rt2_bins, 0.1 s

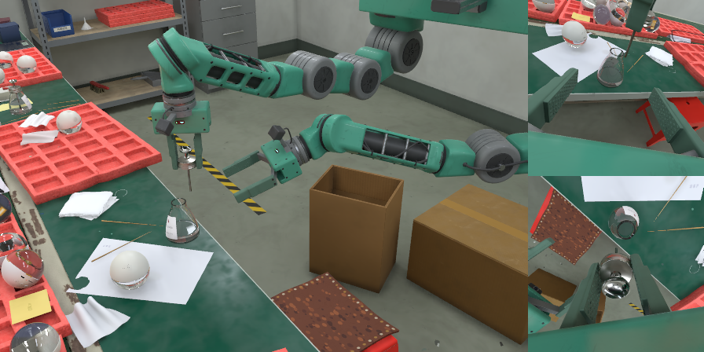R 667 -325 159, 0 0 -100, 67 -75 0, 39. L 593 -264 108, 80 -50 -34, -53 -85 0, 104. Base. Camera 1273 475 690, -63 -60 -49, -67 74 -4

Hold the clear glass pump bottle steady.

0 129 131 128 128 128 129 193 128 128 128 128 128 128 0 128 128 127
